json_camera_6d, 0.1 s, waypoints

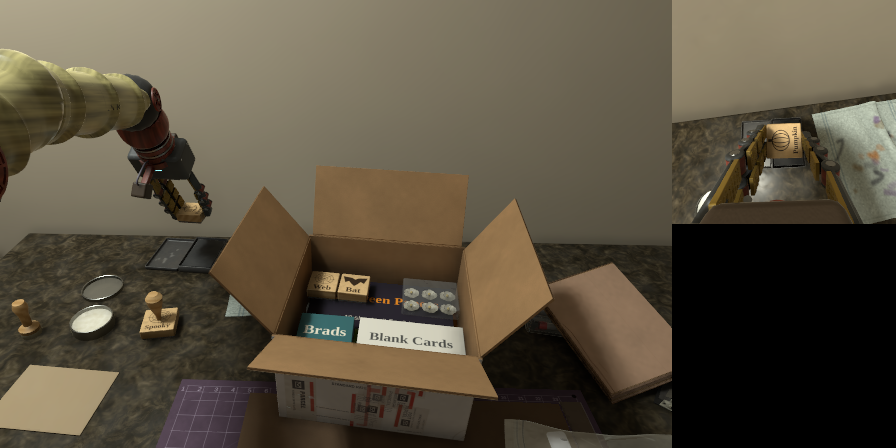R -288 -35 926, 6 52 85, 99 7 -11, 49. Camera 587, 0 -85 -52
{"arm": {"position": [-0.288, -0.035, 0.926], "rotation": [0.116, -0.854, 0.508, 0.992, 0.070, -0.108], "gripper": 0.049}}

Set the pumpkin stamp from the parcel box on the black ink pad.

{"arm": {"position": [-0.287, -0.017, 0.937], "rotation": [0.124, -0.851, 0.510, 0.991, 0.076, -0.115], "gripper": 0.044}}
